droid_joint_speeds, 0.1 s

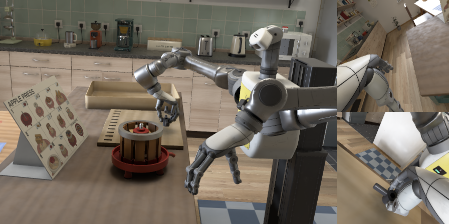R joints 78 71 -65 127 134 -101 -105, 413 -251 76, 0 1 -100, -100 -4 0, 23, tips 15 30 134, 26 69 136, 7 69 135, -11 44 63. L joints 75 145 -74 138 94 -51 38, 343 574 212, 0 0 -100, -94 -34 0, 104, tips 9 10 133, 25 -112 135, 6 -113 135, -11 -113 131. Torso joints 575. Camera 508 1340 625, -6 -95 -31, -100 5 6

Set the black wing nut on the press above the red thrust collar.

[0.25, -0.32, 0.08, -0.22, 0.21, 0.05, 0.39, 0.93, 0.000, 0.020, -0.020, -0.005, -0.012, -0.014, 0.005, -0.018, -0.016, 0.000, 0.000, 0.000, 0.00, 0.00, 0.00, 0.00, 0.00, 0.00, 0.00, 0.00, 0.000, 0.000, 0.000, 0.000, 0.000, 0.000, 0.000, 0.000, 0.000, 0.000, 0.000, 0.000, 0.000]
